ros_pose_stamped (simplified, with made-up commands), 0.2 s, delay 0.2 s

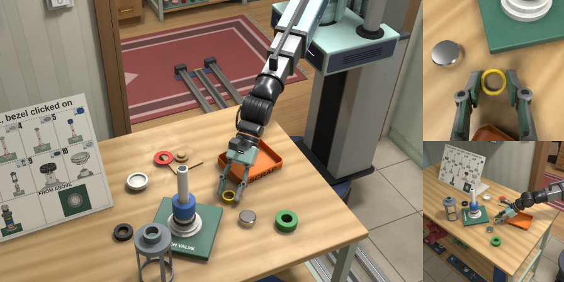R 601 490 22, 56 49 -67, 66 -75 0, 35. Camera 1029 1316 1021, -31 -68 -66, -91 41 1
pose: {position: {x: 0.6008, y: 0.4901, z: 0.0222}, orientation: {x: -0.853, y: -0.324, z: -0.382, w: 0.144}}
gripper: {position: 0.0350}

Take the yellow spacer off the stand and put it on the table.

pose: {position: {x: 0.6008, y: 0.4901, z: 0.0212}, orientation: {x: -0.854, y: -0.324, z: -0.381, w: 0.144}}
gripper: {position: 0.0542}
